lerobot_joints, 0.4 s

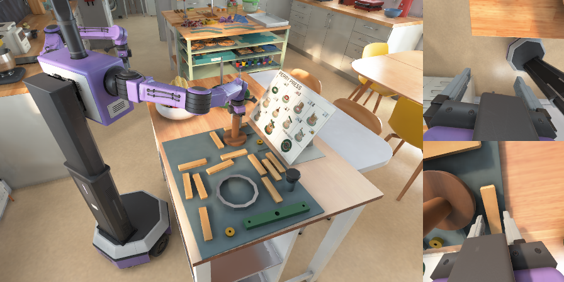R joints 82 85 83 89 -64 -89 -113, 445 -541 938, 0 0 -100, 60 80 0, 41. L joints 110 59 76 118 -46 -107 43, 441 215 1081, 0 0 -100, -74 -67 0, 94. Torso joints 830. Base. Camera -505 -974 1674, 66 41 -64, 52 -86 -1
{"right_j1.pos": 82.1, "right_j2.pos": 85.4, "right_j3.pos": 82.6, "right_j4.pos": 88.9, "right_j5.pos": -63.9, "right_j6.pos": -89.2, "right_j7.pos": -113.0, "right_grip.pos": 44, "left_j1.pos": 109.7, "left_j2.pos": 59.1, "left_j3.pos": 75.7, "left_j4.pos": 117.7, "left_j5.pos": -46.0, "left_j6.pos": -106.7, "left_j7.pos": 43.2, "left_grip.pos": 100, "t1.pos": 830.1, "forward.pos": 0.0, "left.pos": 0.0, "turn_left.pos": 0.0}

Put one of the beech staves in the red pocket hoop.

{"right_j1.pos": 81.1, "right_j2.pos": 84.5, "right_j3.pos": 81.3, "right_j4.pos": 87.9, "right_j5.pos": -65.0, "right_j6.pos": -86.1, "right_j7.pos": -114.4, "right_grip.pos": 44, "left_j1.pos": 109.7, "left_j2.pos": 59.0, "left_j3.pos": 75.7, "left_j4.pos": 117.7, "left_j5.pos": -46.0, "left_j6.pos": -106.7, "left_j7.pos": 43.2, "left_grip.pos": 100, "t1.pos": 830.1, "forward.pos": 0.0, "left.pos": 0.0, "turn_left.pos": 0.0}
